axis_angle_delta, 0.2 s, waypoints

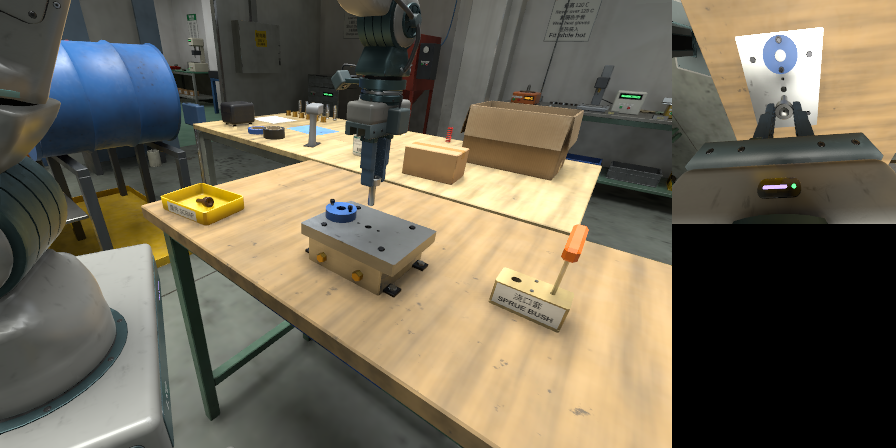R 525 79 167, 0 0 -100, 93 37 0, 25. Base. Camera 216 -352 342, 43 78 -46, 88 -47 4

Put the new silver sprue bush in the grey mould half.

position: -0.1 0.1 -1.6; gripper: 0.0
base: 0.0 0.0 0.0
